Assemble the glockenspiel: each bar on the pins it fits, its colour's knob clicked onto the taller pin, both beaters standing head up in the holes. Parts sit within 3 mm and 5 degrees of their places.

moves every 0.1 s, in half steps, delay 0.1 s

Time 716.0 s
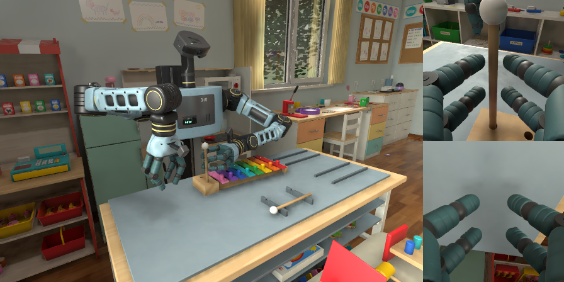C516 R467566392490599510429500430025t519480631i519521631m481521631r481480631e408514428 L496568427431507428427497569015t519516631i519485631m481484631r481516631e582561526

hold
L498498500
L498498498498500502500
hold
hold
hold
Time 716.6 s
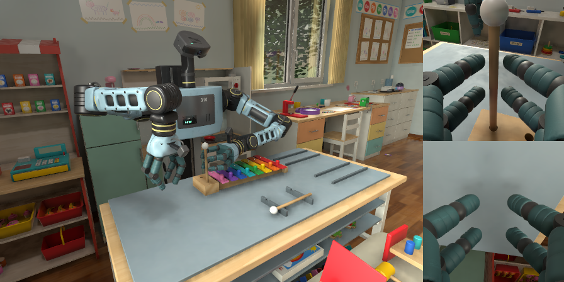C516 R467566392490599510429500430025t519480631i519521631m481521631r481480631e408514428 L495567427431506428427496569015t519516631i519484631m481484631r481516631e582561526

Lt500496500i500505500m500505500r500496500
L498500502r500495500
Lt500496500i500505500m500505500
Lt500496500i500506500m500505500r500495500
Lt500496500i500506500m500505500r500498500
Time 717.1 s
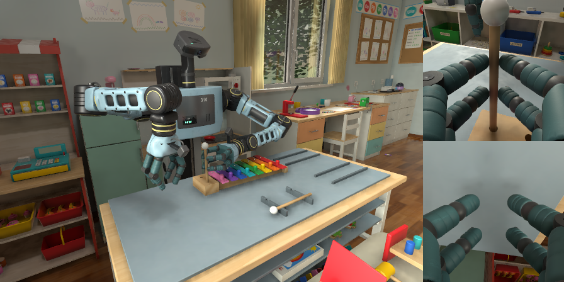C516 R467566392490599510429500430025t519480631i519521631m481520631r481480631e408514428 L495568427431506428427496569007t519512631i519489631m481488631r481512631e582561526

Lt500499500i500503499m500503499r500498499
L499498504498500500500i500503498r500497498
L499498506496500501500t500499499
L501498508494500501500r500497499
L502500510492500501500i500502499
L502500510490500502500
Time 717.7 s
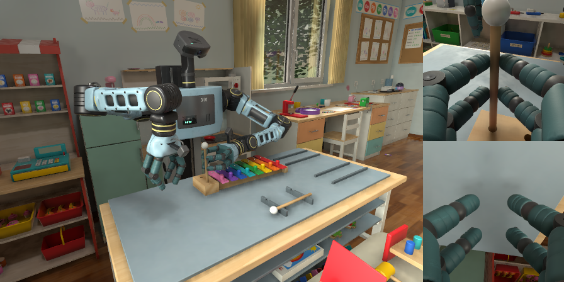C516 R467566392490599510429500430025t519480631i519521631m481520631r481480631e408514428 L495567427431504428427497569006t519512631i519490631m481489631r481512631e582563527

L502500510
L501500506494500501500
L501500504
hold
hold
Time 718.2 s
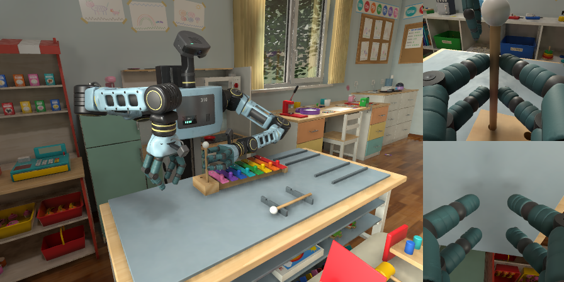C516 R467566392490599510429500430025t519480631i519521631m481521631r481480631e408514428 L495568428431501427427500569006t519512631i519489631m481489631r481512631e581564528

Lt500501500i500499500m500499500r500501500
hold
hold
Lt500501500i500499500m500499500r500501500
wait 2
Lt500501500
Li500499500m500499500r500501500
hold
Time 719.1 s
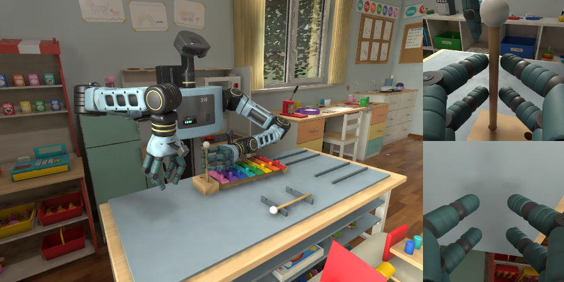C516 R467566392490599510429500430025t519480631i519521631m481521631r481480631e408514428 L495568428431501427427500569010t519514631i519488632m481487632r481513631e581564528

Lt500501500
hold
Li500499500m500499500r500501500
Lt500501500
hold
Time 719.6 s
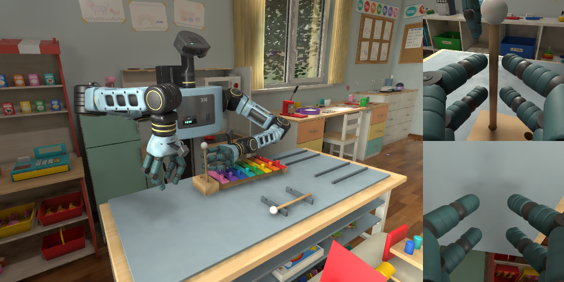C516 R467566392490599510429500430025t519480631i519521631m481520631r481480631e408514428 L495568428431501427427500569012t519515631i519487632m481486632r481514631e581564528

Li500497500m500498500r500501500
L498498500504500497500r500501500
L496498499507500495500
L496498499507500495500
L498498500
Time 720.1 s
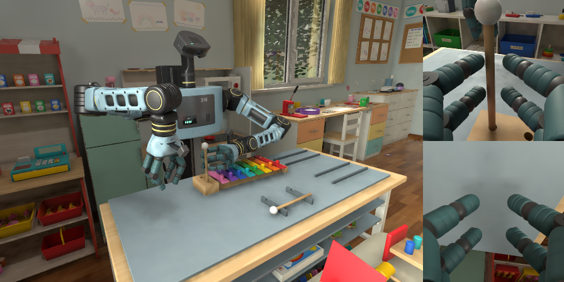C516 R467566392490599510429500430025t519480631i519521631m481521631r481480631e408514428 L495568428431503427427499569016t519516631i519484632m481485632r481516631e581563527

L500498502502500498500
L500498502
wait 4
L498498502
hold
hold
hold
